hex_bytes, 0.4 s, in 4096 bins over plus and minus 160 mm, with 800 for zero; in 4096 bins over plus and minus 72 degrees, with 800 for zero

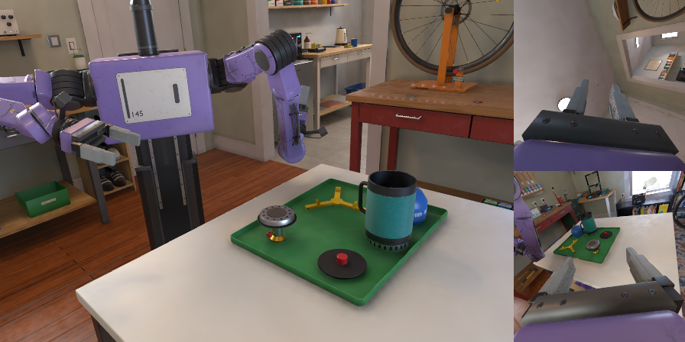R -316 252 806, 94 28 -21, -25 9 -96, 94. L 144 243 1271, 28 -71 64, -4 66 75, 40. Camera 506, -2 37 93, 100 6 0

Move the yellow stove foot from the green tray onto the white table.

8008008008008008000008538644025CE93C74F928
